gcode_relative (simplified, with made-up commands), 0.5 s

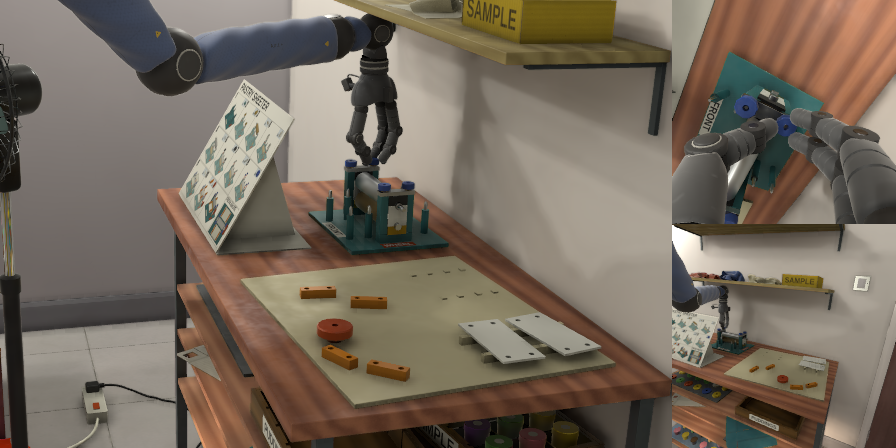R 984 -461 904, 5 -1 -100, 97 -25 5, 12, tips 0 -18 176, 15 16 178, -15 16 177. Base. Camera -1007 -1558 1464, 82 49 -30, 52 -85 4

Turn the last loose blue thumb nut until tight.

G91 G1 X3.2 Y2.4 Z-0.4 A0.4 B-0.1 C-56.0 S0.0
M100 (thumb) 0.0 -0.7 0.2
M100 (index) 0.0 2.7 1.1
M100 (middle) 0.0 2.7 0.2
